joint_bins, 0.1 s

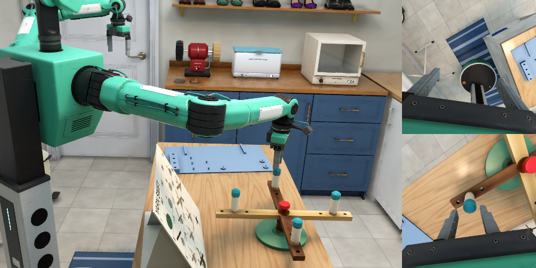R joints 70 93 -77 88 -88 83 -113, 426 -693 190, 0 0 -100, -95 -30 0, 42. L joints 121 43 -102 96 -67 98 -129, 568 251 431, 0 0 -100, 0 -100 0, 110. Torso joints 727. Base. Camera -814 -1265 818, 75 55 -37, 60 -80 4

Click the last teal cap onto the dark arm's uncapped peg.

132 126 135 132 127 138 134 154 128 128 128 128 128 128 128 255 128 128 128 128
